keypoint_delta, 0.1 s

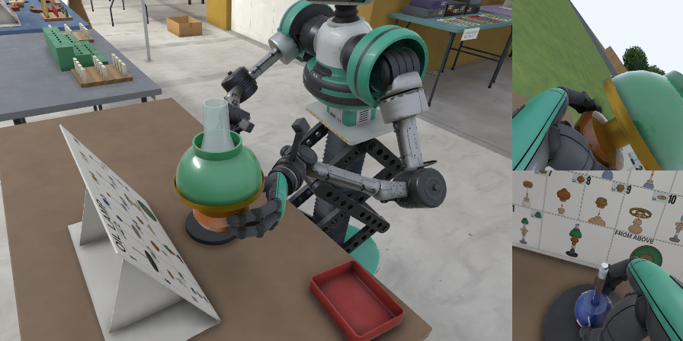R -75 550 690, 23 88 -40, -87 1 -49, 43, tips 15 17 124, 24 74 125, 6 76 125, -10 41 60, -21 41 54. L -30 375 465, -92 -5 -38, -38 -4 93, 80, tips 13 3 125, 23 -91 126, 5 -93 125, -8 -30 77, -22 -42 51. Base. Camera 618, 3 55 84, 100 -5 0

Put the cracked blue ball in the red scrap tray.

R500461501488501493513501507t502522495i499489498m500489497r500501498l500500499 L501498501505500486494499513t506453497i499521499m501524497r500499503l500500500 B500500500
